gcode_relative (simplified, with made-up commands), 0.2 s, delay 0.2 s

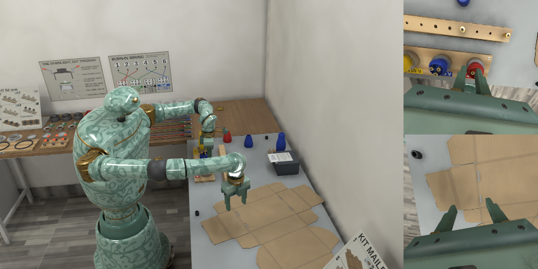R 681 -117 110, 0 0 -100, 68 73 0, 66. L 467 199 113, -1 0 -100, 27 -96 0, 21. Base. Camera 941 -1133 1045, -31 81 -49, 94 32 -6

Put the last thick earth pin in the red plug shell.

T2 G91 G1 X17.5 Y16.7 Z-22.3 A-0.1 B-0.3 C4.0 S20.7
